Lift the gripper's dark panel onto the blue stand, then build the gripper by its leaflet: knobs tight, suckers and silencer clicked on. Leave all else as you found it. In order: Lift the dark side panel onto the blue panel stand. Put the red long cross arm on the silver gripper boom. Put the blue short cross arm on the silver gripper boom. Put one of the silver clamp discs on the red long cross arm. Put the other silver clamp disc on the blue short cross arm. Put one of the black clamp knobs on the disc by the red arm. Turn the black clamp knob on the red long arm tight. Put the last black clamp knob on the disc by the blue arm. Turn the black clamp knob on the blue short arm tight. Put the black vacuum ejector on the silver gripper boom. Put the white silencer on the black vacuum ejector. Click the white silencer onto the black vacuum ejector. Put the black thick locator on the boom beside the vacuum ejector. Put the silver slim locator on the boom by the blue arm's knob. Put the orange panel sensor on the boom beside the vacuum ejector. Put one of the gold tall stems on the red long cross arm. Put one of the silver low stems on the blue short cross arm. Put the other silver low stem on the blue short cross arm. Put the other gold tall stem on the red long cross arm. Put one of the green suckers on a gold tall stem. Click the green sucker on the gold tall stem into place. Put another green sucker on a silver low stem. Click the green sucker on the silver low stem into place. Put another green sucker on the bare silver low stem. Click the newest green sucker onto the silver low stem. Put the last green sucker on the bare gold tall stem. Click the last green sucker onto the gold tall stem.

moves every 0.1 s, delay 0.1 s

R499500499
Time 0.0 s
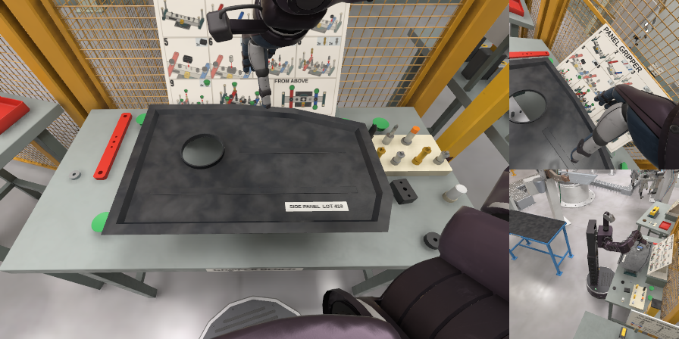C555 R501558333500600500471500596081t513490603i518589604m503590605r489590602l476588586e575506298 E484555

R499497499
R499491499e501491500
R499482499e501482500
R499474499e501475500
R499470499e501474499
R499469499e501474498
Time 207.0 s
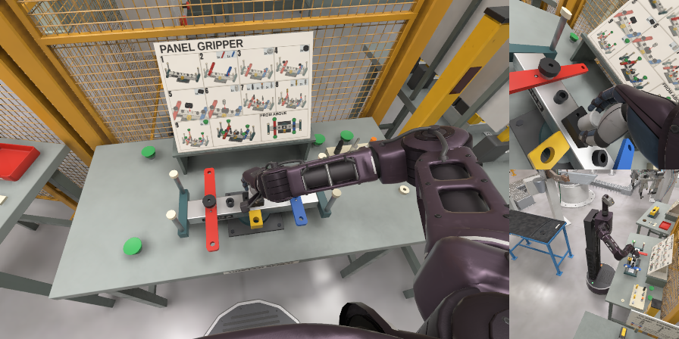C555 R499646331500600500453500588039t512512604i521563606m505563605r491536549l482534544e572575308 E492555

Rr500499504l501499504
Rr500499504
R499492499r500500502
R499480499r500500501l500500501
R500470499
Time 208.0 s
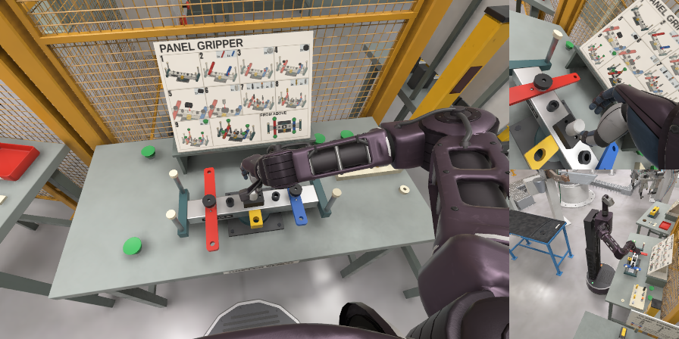C555 R499632331500600500453500588039t512514604i520565606m505565605r492534555l482532550e575567309 E492555

hold
B500500501
B501498509
B504494524
B507489542
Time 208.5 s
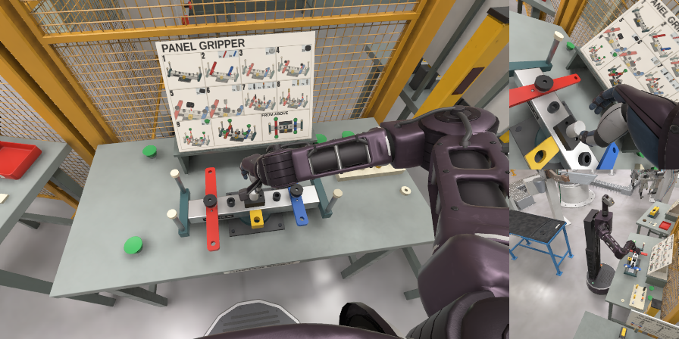C555 R499632331500600500453500588039t512514604i520565606m505565605r492534555l482532550e575567309 E492555

B509486556
B510484566
B512482572
B512482571
B511484566
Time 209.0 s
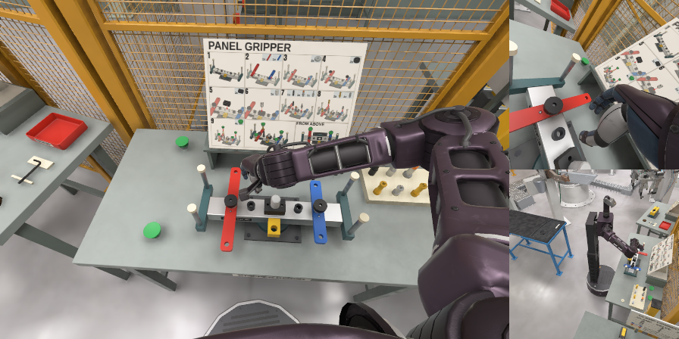C555 R499632331500600500453500588039t512514604i520565606m505565605r492534555l482532550e576567307 E492555

B509486557
B506490542
R499499498 B504494525
hold
hold
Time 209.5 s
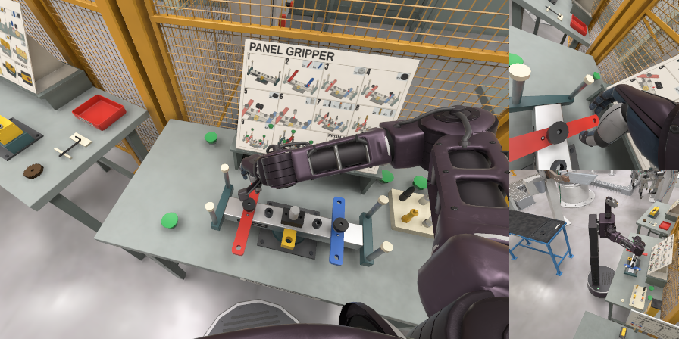C555 R499632331500600500453501588039t512514604i520565606m505565605r492534555l482532550e574567308 E492555

hold
R518490501500506500500t500499500i500502500m500502500 B500500501
R538482503500512500500
R554480503500517500500i500501500m500501500
R558486503500519500500e541487472
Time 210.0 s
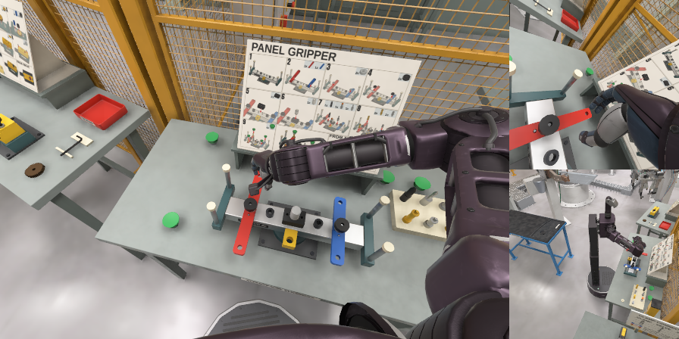C555 R506629332500600500459500591040t512513604i520566606m505566605r492534555l482532550e581565306 E492555

R559490503500520500500e537487470
R558492504500520499500
R558492504500519499500
R558493504500519500500
R559493503500519500500
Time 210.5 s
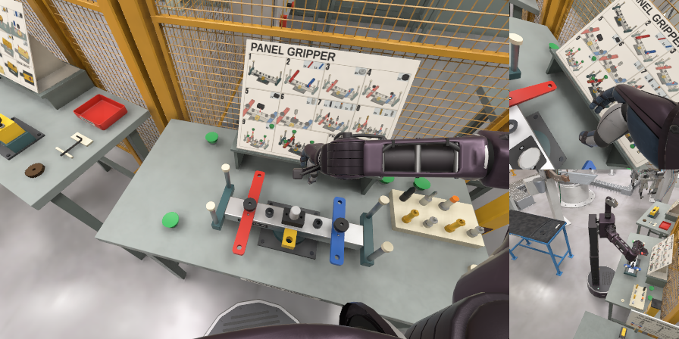C555 R537623334500600500494500600041t512513604i520566606m505566605r492534555l482532550e599559291 E492555

R559493503500520499500
R560492504500520499500
R559492505500520499500
R558492505501519500500
R558492504500519500500
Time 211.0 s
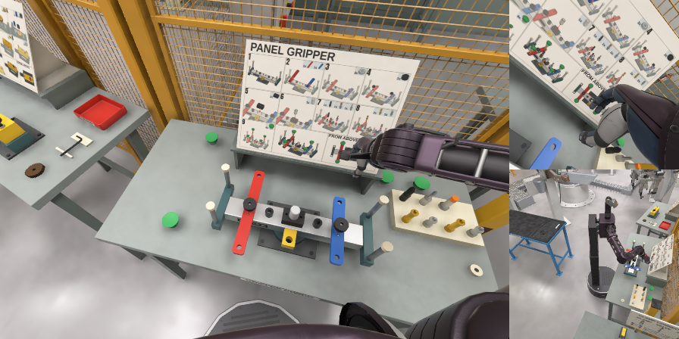C555 R567620337500600500527500596041t512513604i520566606m505566605r492534555l482532550e610556274 E492555

R559492504500519499500
R559493504500520499500
R559496505501520499500
R558502504500519500500
R555513504500518499500
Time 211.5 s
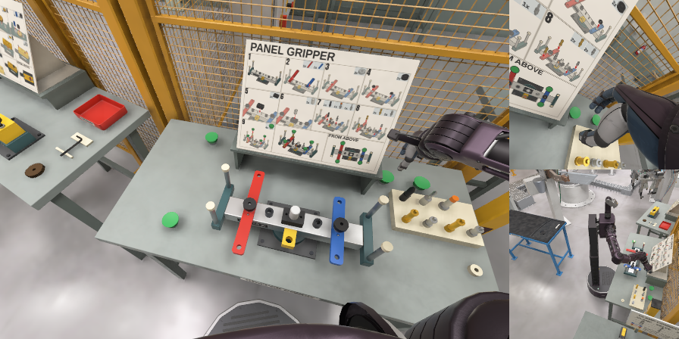C555 R593617339500600500554500584041t512513604i520566606m505566605r492534555l482532550e614553263 E492555

R549525504500516499500
R539539503500513499500
R527548502500509499500
R515553501500506499500e492511523
R505550501e490512524
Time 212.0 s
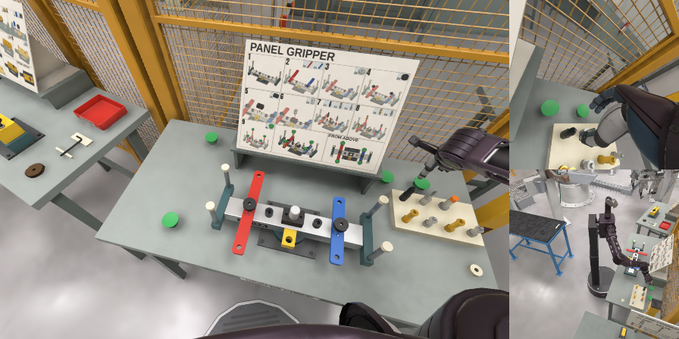C555 R616631341500600500573501568041t512513604i520566606m505566605r492534555l482532550e613556265 E492555

R500532501
R498514499
hold
R498500499501500500500
hold
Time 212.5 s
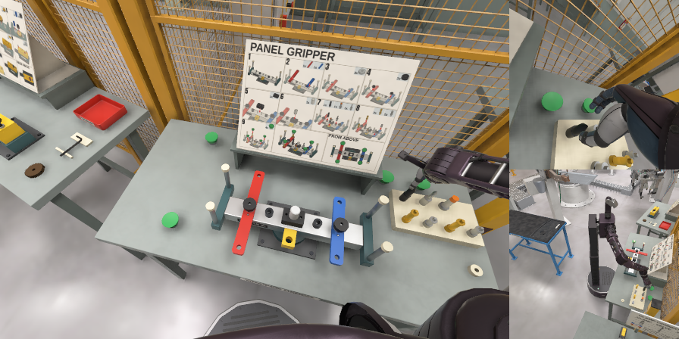C555 R618644341500600500575500566041t512513604i520566606m505566605r492534555l482532550e610559272 E492555

hold
R499499500
R501505498t500505500i500495500m500495500
R503517495
R504527494499500500500t500505500i500495500m500495500
R502529496t500504500i500494500m500495500
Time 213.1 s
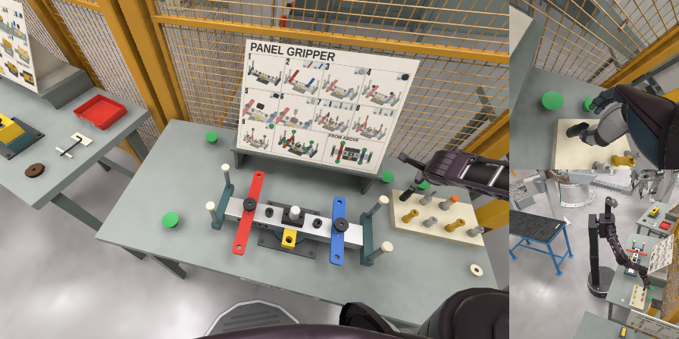C555 R618647340500600500575500566034t512516604i520563606m505563605r492534555l482532550e610560273 E492555

R500528499t500504500i500494500m500495500
R499527500i500494500m500495500
R499521500t500504500i500494500m500495500
R499511499t500504500i500494500m500495500
Rt500504500i500494500m500495500
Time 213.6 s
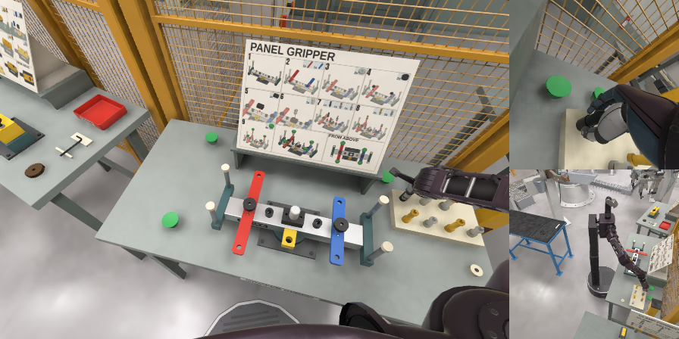C555 R619661339500600499575501566021t513521604i520554606m505555605r492534555l482532550e606567278 E492555

R499499499t500499500i500494500m500495500
Rt500502500i500497499m500499500
Rt501508498i499496498m500498499r500500499l500500499
Rt501515496i499495498m500497498r500500497l501500498
Rt502518495i499493497m500495497
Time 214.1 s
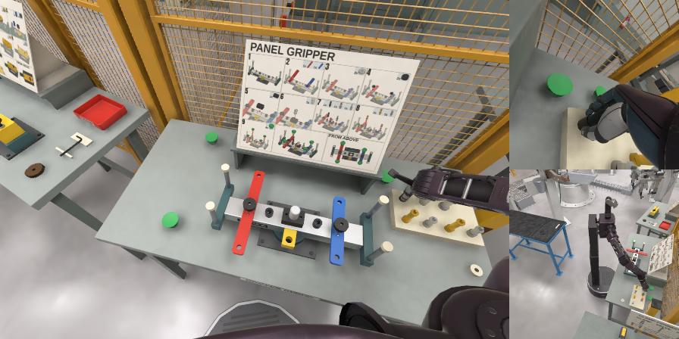C555 R619662339500600500575500566017t513521605i520550606m505552605r492534555l482532550e605568278 E492555

Rt502516495m500494497l501500498
Rt502515496i498491497m499493497r500500498l501500498
Rr500500498
Rr500500498l500500498
hold
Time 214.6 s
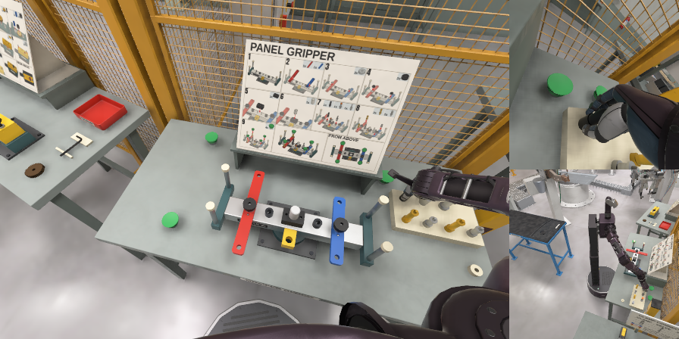C555 R619662339500600500575500566015t512524604i520550606m505551605r492534552l483532547e605568278 E492555

Rr500500498l500500498
R500498500
hold
Rr500501498l500501499
hold
hold
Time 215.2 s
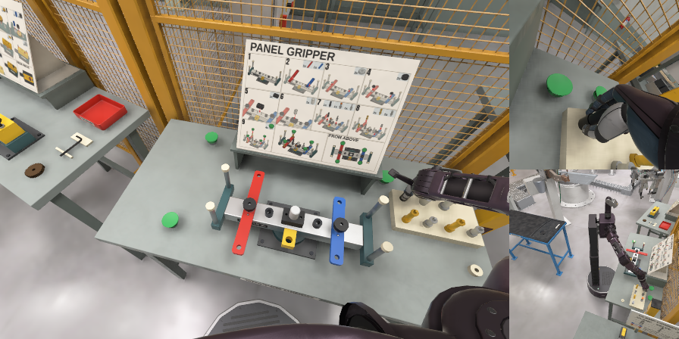C555 R619662339500600500575500566014t512524604i520550606m504551605r492534549l482533544e605568278 E492555

R498476499
R495453498500498500500
R486441497500495500500
R475445494500492500500
R462453493500488500500
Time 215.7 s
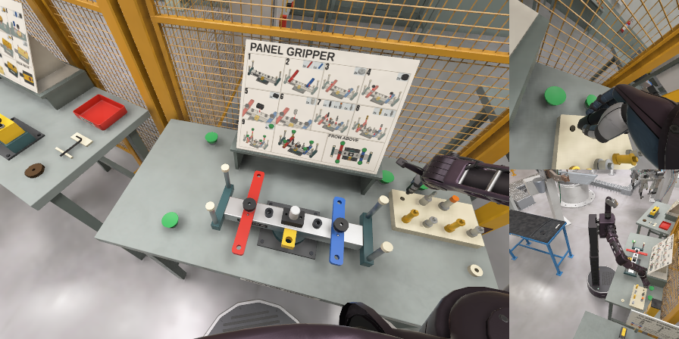C555 R616646339500600500572500569014t512524604i520550606m504551605r492534548l482533544e610561272 E492555

R453463492500484500500
R445473491500481500500
R442481490500480500500
R440487490500480500500
R439491490500479500500
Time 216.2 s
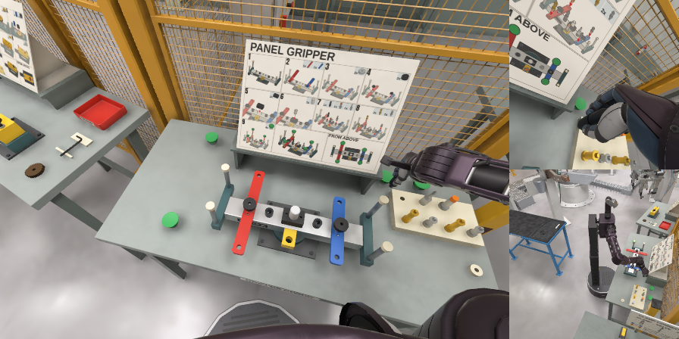C555 R595632335501600500553500585014t512524604i520550606m504551605r492534548l482533544e614556264 E492555

R437492490499479500500e497501513
R439492489499479500500e494500518
R439491490500479501500
R439492490500479501500
R440492489500480500500
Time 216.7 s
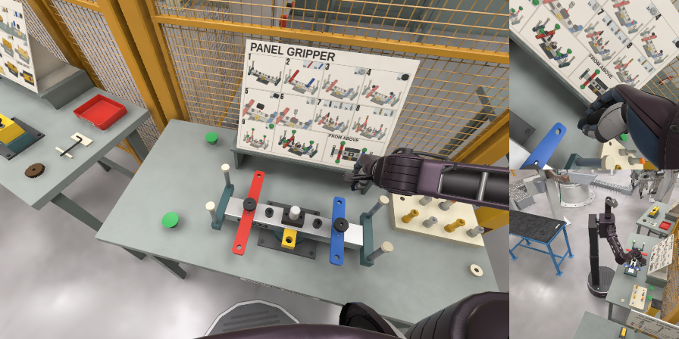C555 R563627329501600500518500598014t512524604i520550606m504551605r492534548l482533544e611556270 E492555

R440492489499480500500
R440492489499479500500
R439493490500479500500i498490497m501494498r500501499l500501499e477505536
R439496489500479501500e471504538
R440500489500480501500
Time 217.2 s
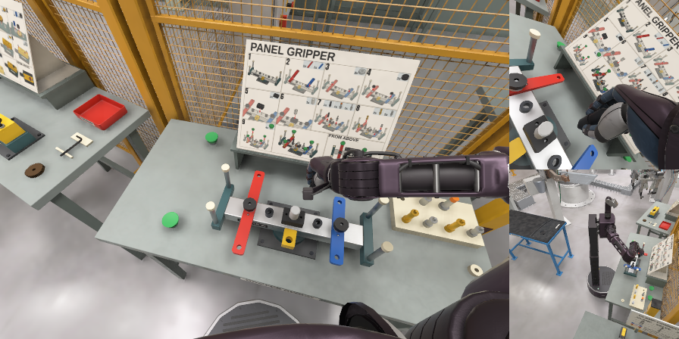C555 R534624324501600500483500599015t512524604i520550606m505551605r492535547l482534543e603559286 E492555

R442510490500481500500
R448521491500483500500
R464534494500488500500
R480540496500493501500e482524508
R494529497500497500500
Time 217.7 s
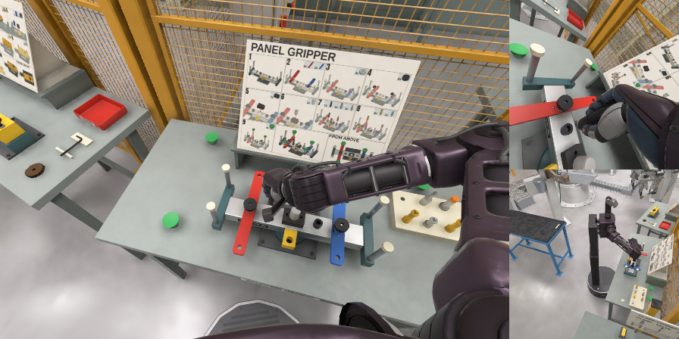C555 R511634320501600500457500590015t512524604i520550606m506551605r492535547l482534543e586567301 E492555

R499512498
hold
hold
hold
R500502500500500502500
R501504500501500503500t503515495i498490496r499501500l500501500
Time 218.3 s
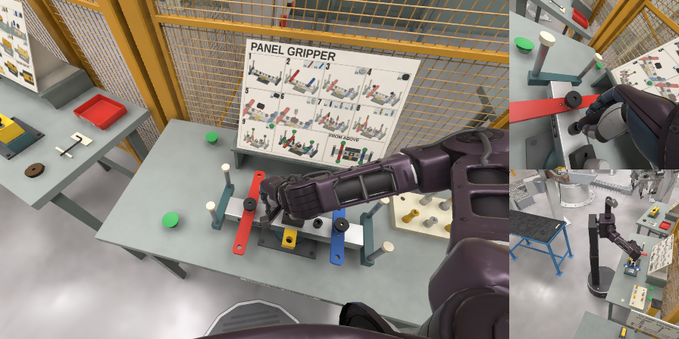C555 R510639320501600500455500589015t512524604i520550606m506551605r492535547l482534543e584571302 E492555

R502505500502500503500
R502505499502500502500
R501504499
R500501499500500501500
hold
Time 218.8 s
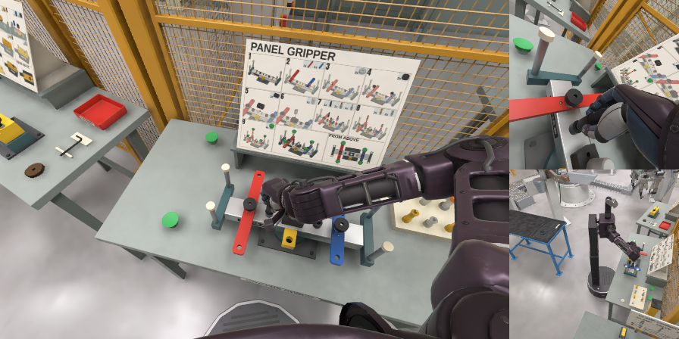C555 R511641320497600502455497589015t513523604i520550606m506551605r491536547l482535543e586573300 E492555

R499499499
hold
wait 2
R498499500500500499500
R498500500500500498500
R498502500
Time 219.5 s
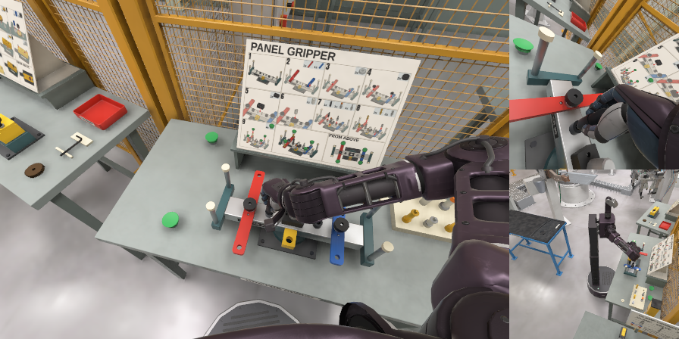C555 R511642320497600502455497589015t513523604i520550606m506551605r491536547l482535543e586573300 E492555

R499503499
R499503499
hold
hold
hold
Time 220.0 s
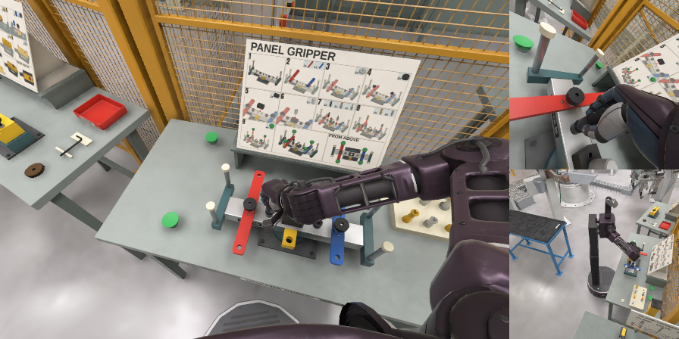C555 R511643320498600502455498589015t513523604i520550606m506551605r491536547l482535543e585574300 E492555

hold
R499505499
R499510499
R499509499
R499504500
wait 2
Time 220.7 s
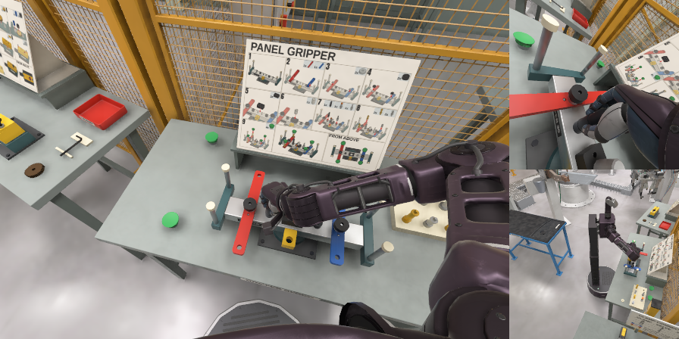C555 R510646320498600501455498589015t513523604i520550606m506551605r491536547l482535543e584575300 E492555

hold
Rt504515496m499493497
hold
hold
R500500499
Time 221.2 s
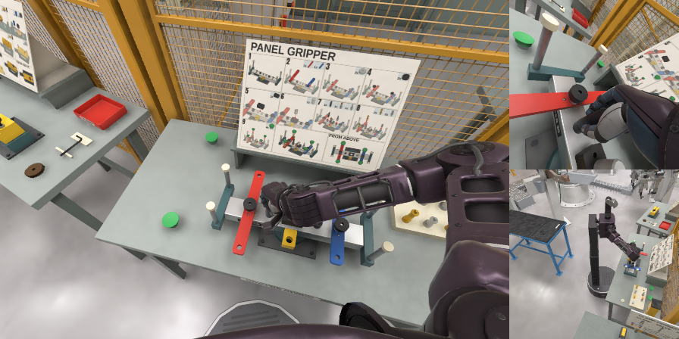C555 R510646320498600502455498589014t514523604i520550606m505550605r491536547l482535543e584575300 E492555

hold
hold
R499500499t501516496m500495498
hold
Rt500508498i499495498m500497499
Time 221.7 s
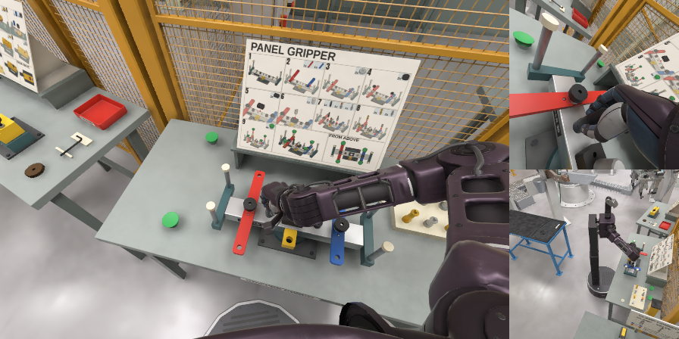C555 R511646320498600502455498589014t514523605i520550606m505550605r491536547l482535543e585575300 E492555

Rt501500500i500499500m500499500
Rt500498500i500502500m500502500
Rt500496500i500504500m500504500
Rt500491499i500513499m500511499r500500501l500500501
Rt499492500m500511500r500500503l501498504
Rt499497500i500507500m500507500r500499503l500499503
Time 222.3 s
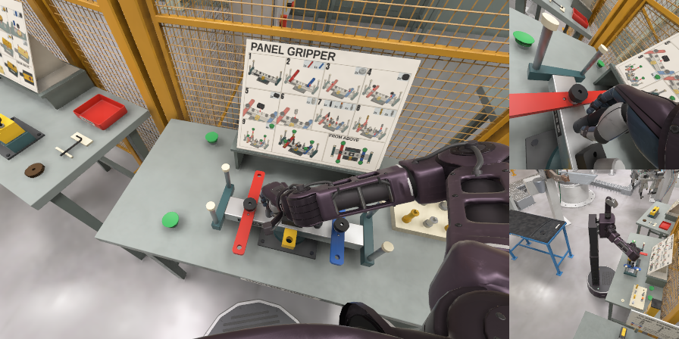C555 R511646320498600501455498589021t514520605i520554606m505554605r491536547l481535543e584575300 E492555

Rr500498505l501498504
Rr500499503l500500503
R499499499r500500503
R499487499r500500502l500500501
R499466499l500500501e505480503
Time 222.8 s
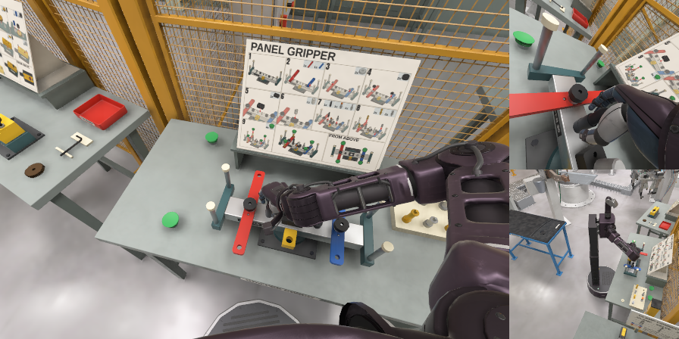C555 R511646320498600502455498589035t513515605i520563606m505563605r491534553l482533548e584576300 E492555

R502455506r500500501e509470503
R508460517r500500501
R515477530500500499500
R520493541
R522510544
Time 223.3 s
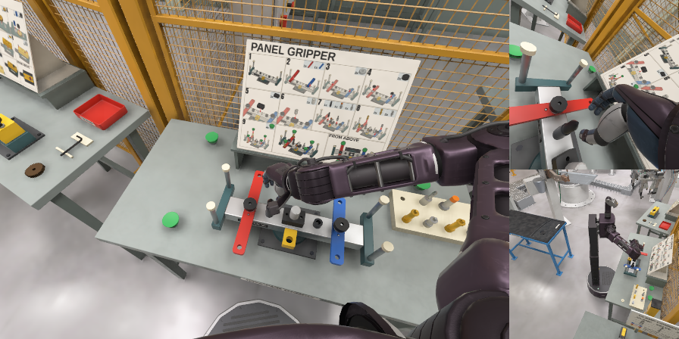C555 R514631326498600502455498589035t513515605i520563606m505563605r491534555l481534549e589564300 E492555

R520523540
R514525528
R506515514
R501505503
hold
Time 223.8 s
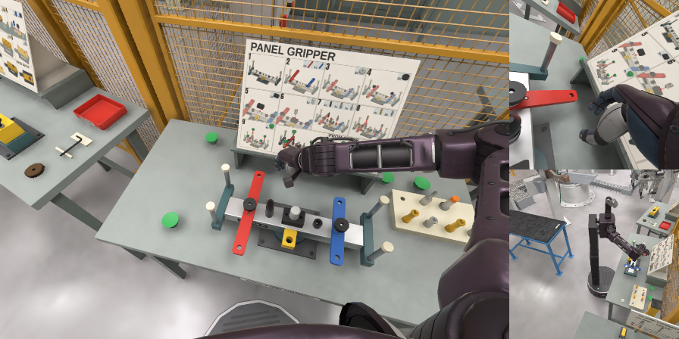C555 R522638343499600501455498589035t513515605i520563606m505563605r491534555l481534549e589564299 E492555

hold
B500499500
B495493500
B486482499
B476470499
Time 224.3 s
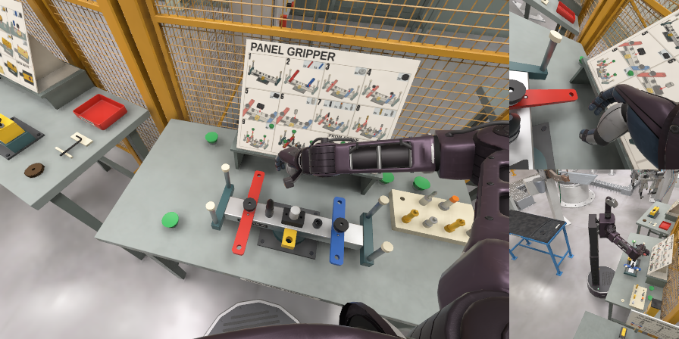C555 R522639343499600502455498589035t513515605i520563606m505563605r491534555l481534549e590565299 E492555

B469461499
B464455500
B463453500
B465456500
B471464500
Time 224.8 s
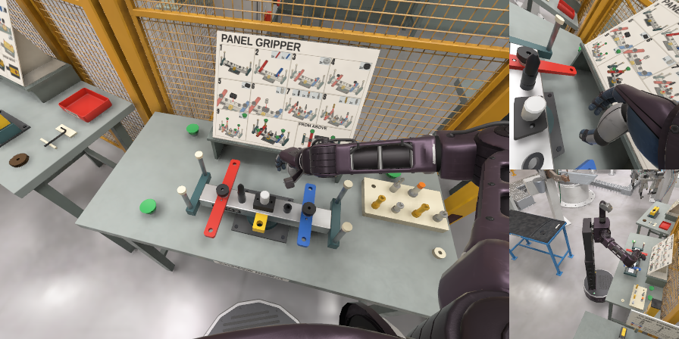C555 R522638343498600502455498589035t513515605i520563606m505563605r491534555l481534549e589565299 E492555

B480475500
B490487500
hold
hold
hold
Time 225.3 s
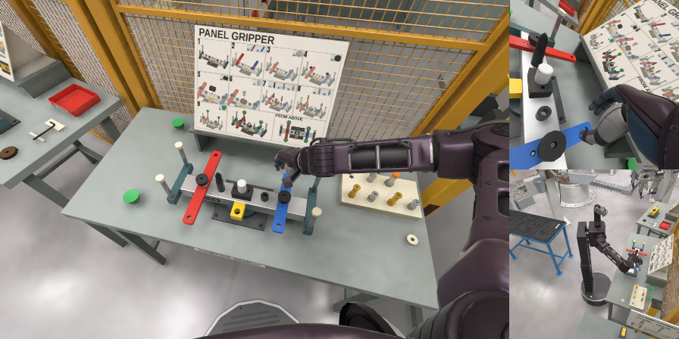C555 R521638343498600502455498589035t513515605i520563606m505563605r491534555l481534549e588565300 E492555

hold
hold
hold
hold
hold
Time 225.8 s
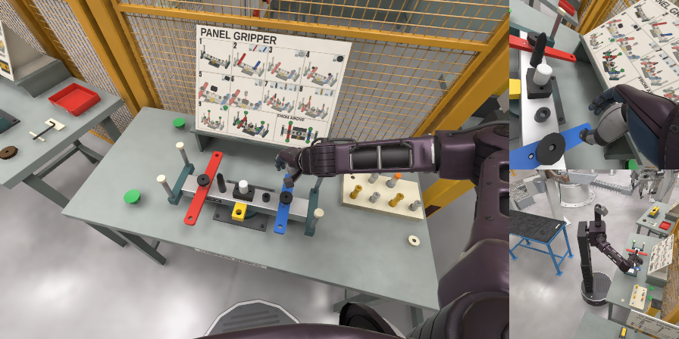C555 R522639343499600502455498589035t513515605i520563606m505563605r491534555l481534549e589565299 E492555

R503480500t500497500i500503500m500504500
R509461501
R522455503
R534465504
R544481506
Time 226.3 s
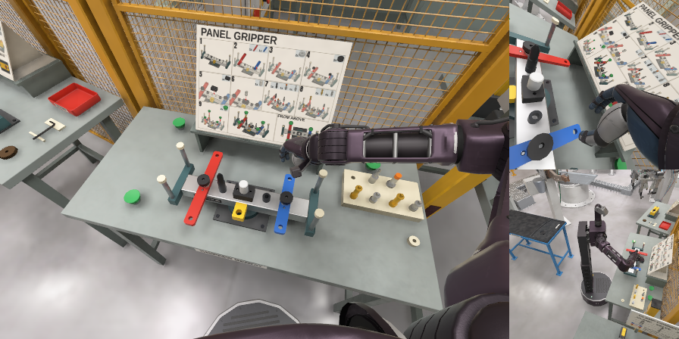C555 R524629343499600502455498589040t513513605i520565606m505566605r491534555l481534549e594558296 E492555

R549494508e522487474
R551505508499500499500e518492476
R551510509
R551514508
R551515508
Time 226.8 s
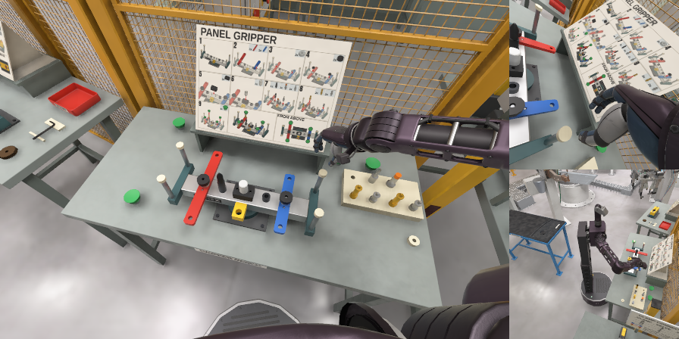C555 R550624348499600501455499589041t513513605i520566606m505567605r491534555l481534549e604553284 E492555

R551515508
R551515508500501499500
R550515508
R550516508
R549517508500500499500
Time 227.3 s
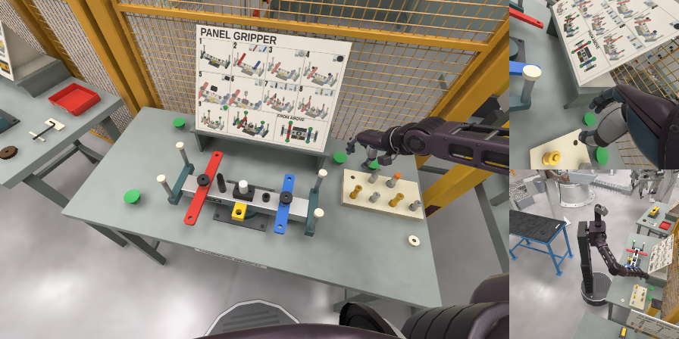C555 R575632352499600500456499590041t513513605i520566606m505567605r491534555l481534549e607554279 E492555

R547518507
R540523506
R530525505
R516519503
hold
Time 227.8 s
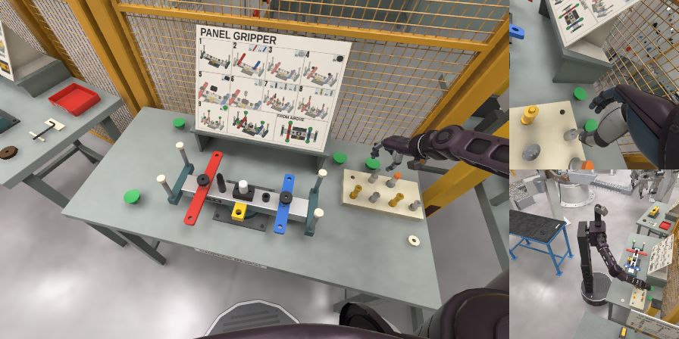C555 R597642356500600500456500590041t513513605i520566606m505567605r491534555l481534549e605563280 E492555

hold
hold
R499499499
hold
hold
hold
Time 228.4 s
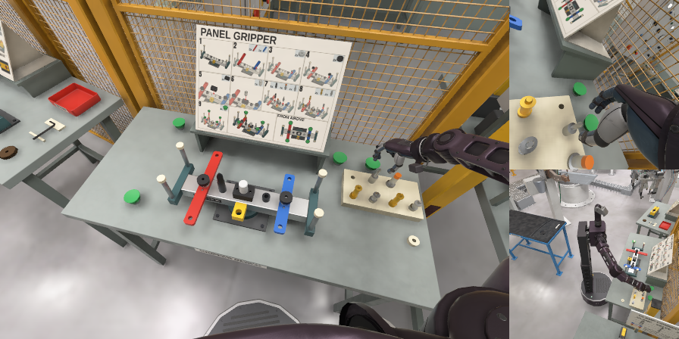C555 R598645356500600500456500590041t513513605i520566606m505567605r491534555l481534549e605564281 E492555

hold
R497498499
hold
hold
hold
R499511499499500500500t500506500i500494500m500495500l501499501
